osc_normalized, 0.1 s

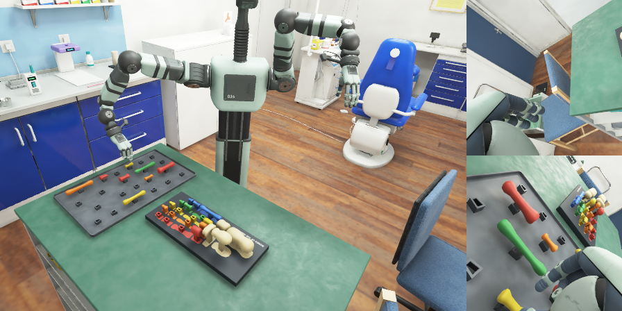R 305 -502 65, 1 -1 -100, 67 74 0, 12, tips 13 21 105, 13 57 106, 5 36 62, -8 34 55. L 436 352 429, 0 0 -100, -100 0 0, 81, tips 13 10 103, 18 -89 104, 3 -89 105, -11 -90 102. Base. Camera 1403 -106 796, -84 6 -54, 4 100 5

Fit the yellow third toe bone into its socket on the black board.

[-0.002, 0.005, -0.037, 0.001, 0.001, -0.014, 0.69, 0.000, 0.000, 0.000, 0.000, 0.000, 0.000, 0.000, 0.000, 0.000, 0.000, 0.000, 0.000, 0.000, 0.000, 0.000, 0.000, 0.000, 0.000, -1.00, 0.000, 0.000, 0.000, 0.000, 0.000, 0.000, 0.000, 0.000, 0.000, 0.000, 0.000, 0.000, 0.000, 0.000, 0.000]
